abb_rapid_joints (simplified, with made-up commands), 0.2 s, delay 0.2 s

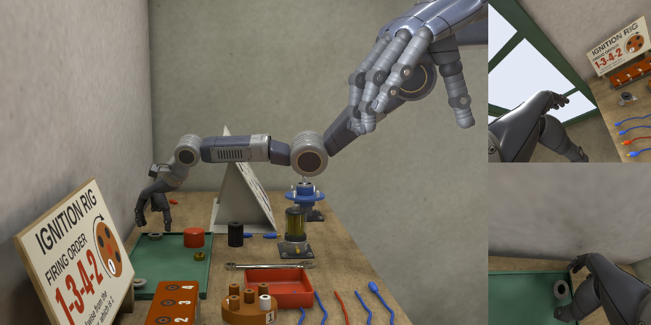R joints 32 55 -23 34 0 -55 32, 655 -504 50, 0 0 -100, 71 -71 0, 75, tips 15 1 124, 24 92 126, 7 92 126, -10 40 66, -21 39 60. L joints 82 87 -46 98 84 -98 12, 427 411 411, 0 0 -100, -100 0 0, 96, tips 15 12 123, 21 -106 124, 4 -106 125, -13 -107 122, -28 -104 102. Torso joints 671. Base. Camera 702 902 461, -20 -96 -17, -98 21 0
T_ROB_R: MoveAbsJ [32.0,55.1,-23.3,34.3,0.1,-54.6,32.2], v10, fine, tool0;
T_ROB_R: g_MoveTo 75.5;
T_ROB_R: Set_thumb [14.9,1.2,124.5];
T_ROB_R: Set_index [23.9,91.5,125.6];
T_ROB_R: Set_middle [6.6,91.9,125.7];
T_ROB_R: Set_ring [-9.9,40.3,66.0];
T_ROB_R: Set_little [-21.5,38.8,59.7];
T_ROB_L: MoveAbsJ [82.1,87.3,-46.3,98.3,84.2,-97.7,12.3], v10, fine, tool0;
T_ROB_L: g_MoveTo 96.0;
T_ROB_L: Set_thumb [15.0,12.0,123.1];
T_ROB_L: Set_index [21.1,-105.7,124.2];
T_ROB_L: Set_middle [4.0,-106.2,125.3];
T_ROB_L: Set_ring [-12.5,-106.9,121.5];
T_ROB_L: Set_little [-28.1,-104.4,102.2];
Set_torso [670.8];
Set_base [0.0,0.0,0.0];

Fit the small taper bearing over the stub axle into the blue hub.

T_ROB_R: MoveAbsJ [32.1,55.1,-23.3,33.6,0.6,-53.6,31.3], v20, fine, tool0;
T_ROB_R: g_MoveTo 71.7;
T_ROB_R: Set_thumb [14.9,5.3,124.5];
T_ROB_R: Set_index [23.9,88.1,125.6];
T_ROB_R: Set_middle [6.6,88.0,125.7];
T_ROB_R: Set_ring [-9.9,40.5,65.8];
T_ROB_R: Set_little [-21.1,39.3,59.3];
